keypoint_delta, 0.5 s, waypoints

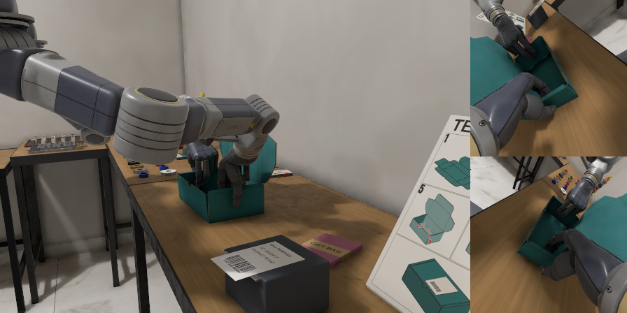R -16 283 914, 0 100 3, -40 -3 92, 32, tips 15 24 124, 24 71 125, 7 72 125, -10 40 69, -21 39 59. L -110 296 1114, 2 100 0, -45 1 89, 7, tips 14 -33 124, 23 -54 124, 6 -54 124, -11 -44 55, -22 -42 51. Base. Camera 1095, -1 20 98, 100 3 0

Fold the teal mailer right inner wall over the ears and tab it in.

R511497476475500558493492515t501509499i499495499m500495499r500500495l500501498 L500511502498500491492500503t502489497i500501499m500501500r501501502l501501500 B500500500
